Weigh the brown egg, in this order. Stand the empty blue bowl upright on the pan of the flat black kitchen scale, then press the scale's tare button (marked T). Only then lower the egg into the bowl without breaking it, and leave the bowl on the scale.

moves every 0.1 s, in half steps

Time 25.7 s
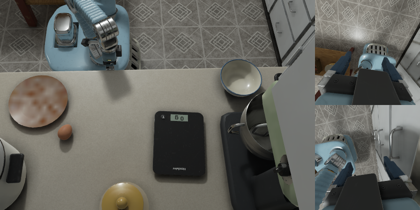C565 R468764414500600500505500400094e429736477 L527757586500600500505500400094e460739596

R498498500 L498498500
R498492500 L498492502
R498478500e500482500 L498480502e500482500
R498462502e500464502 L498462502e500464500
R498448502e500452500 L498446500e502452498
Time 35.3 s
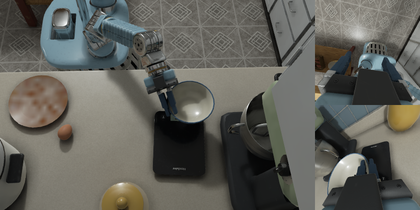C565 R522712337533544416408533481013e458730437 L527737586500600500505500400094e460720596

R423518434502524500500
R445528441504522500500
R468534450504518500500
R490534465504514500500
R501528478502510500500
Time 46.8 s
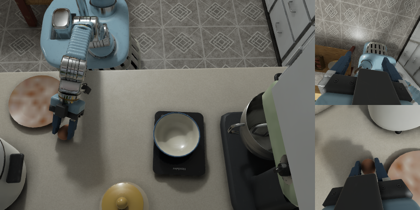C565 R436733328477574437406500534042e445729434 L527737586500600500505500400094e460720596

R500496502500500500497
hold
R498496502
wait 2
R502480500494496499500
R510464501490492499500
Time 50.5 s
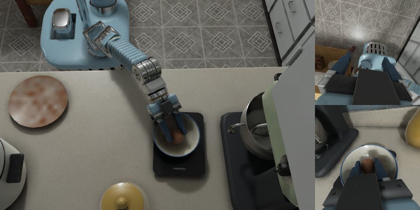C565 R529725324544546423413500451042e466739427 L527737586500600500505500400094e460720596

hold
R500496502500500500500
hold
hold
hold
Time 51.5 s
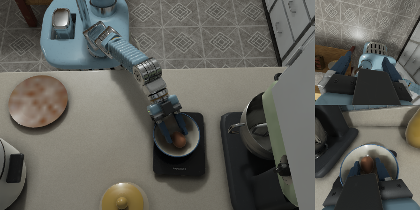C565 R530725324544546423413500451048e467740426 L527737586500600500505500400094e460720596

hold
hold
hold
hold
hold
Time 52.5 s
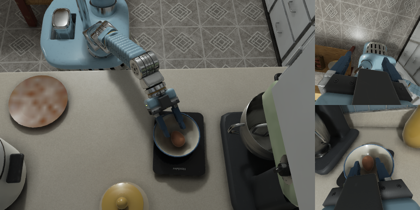C565 R527721329543546423413500451048e463736430 L527737586500600500505500400094e460720596

R459450570506500503500
R456452577507500505500
R451456585511500505500
R451462587513500506500
R454468581513500506500
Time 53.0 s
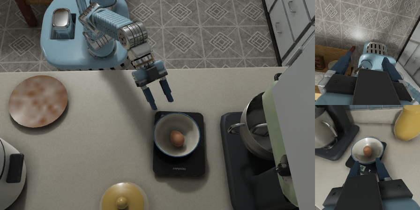C565 R516710348541554426413500451048e453725443 L527737586500600500505500400094e460720596

R459472572511500505500
R469478557509500505500
R476484543507500505500
R485490524
hold
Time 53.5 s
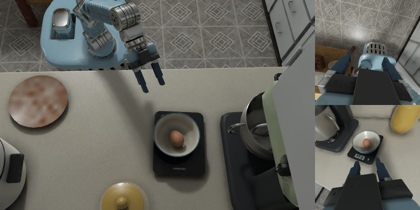C565 R510707359539559429413500451048e448722449 L527737586500600500505500400094e460720596

hold
hold
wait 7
R498496504
hold
hold
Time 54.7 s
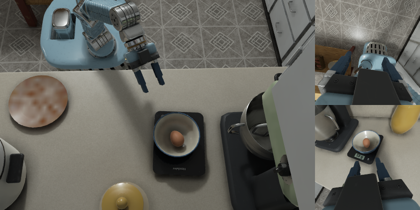C565 R510707359539559430413500451048e447722449 L527737586500600500505500400094e460720596

hold
hold
hold
hold
hold
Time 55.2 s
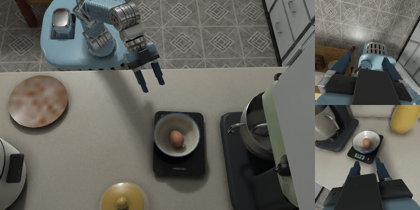C565 R510707359539559430413500451048e447722449 L527737586500600500505500400094e460720596

done
